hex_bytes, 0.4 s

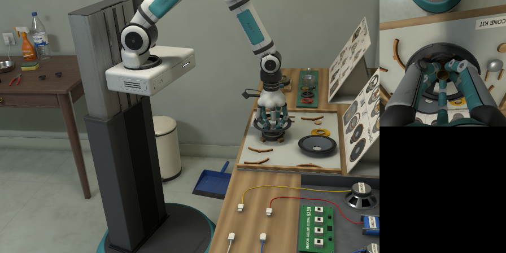R 233 804 1541, 0 100 0, 97 0 26, 24, tips 0 -19 147, 19 -6 147, 12 17 147, -12 17 147, -19 -6 147. Base. Camera 863, -4 45 89, 100 9 0

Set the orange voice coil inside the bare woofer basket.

800800800800800800D538007C18148427EA81683584C8227D383881A7B27EE824800800800
